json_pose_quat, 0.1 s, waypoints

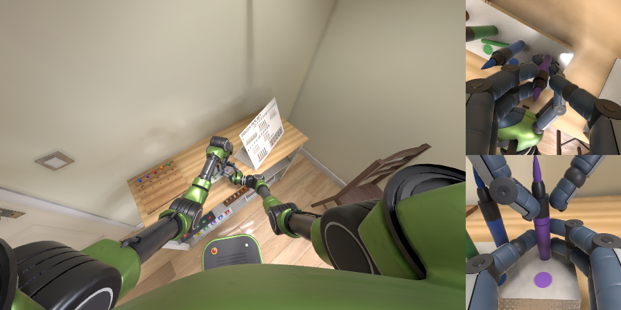R 587 -34 66, 85 52 -10, 53 -85 0, 8, tips 0 -13 145, 12 11 146, -12 12 145. L 591 -36 111, -7 11 -99, 75 -65 -13, 12, tips 0 15 145, 12 -14 146, -12 -14 146. Base. Camera 104 -11 939, 53 -8 -84, -15 -99 0
{"right": {"position": [0.587, -0.034, 0.066], "rotation": [0.182, -0.712, -0.204, -0.647], "gripper": 0.008, "thumb": [0.000, -0.013, 0.145], "index": [0.012, 0.011, 0.146], "middle": [-0.012, 0.012, 0.145]}, "left": {"position": [0.591, -0.036, 0.111], "rotation": [0.067, -0.909, -0.412, 0.009], "gripper": 0.012, "thumb": [0.000, 0.015, 0.145], "index": [0.012, -0.014, 0.146], "middle": [-0.012, -0.014, 0.146]}, "base": [0.000, 0.000, 0.000]}

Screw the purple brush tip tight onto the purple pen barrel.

{"right": {"position": [0.585, -0.034, 0.065], "rotation": [0.181, -0.715, -0.199, -0.645], "gripper": 0.000, "thumb": [0.000, 0.009, 0.135], "index": [0.012, -0.008, 0.136], "middle": [-0.012, -0.006, 0.137]}, "left": {"position": [0.592, -0.036, 0.111], "rotation": [0.071, -0.931, -0.358, 0.004], "gripper": 0.010, "thumb": [0.000, 0.013, 0.145], "index": [0.012, -0.012, 0.146], "middle": [-0.012, -0.013, 0.146]}}
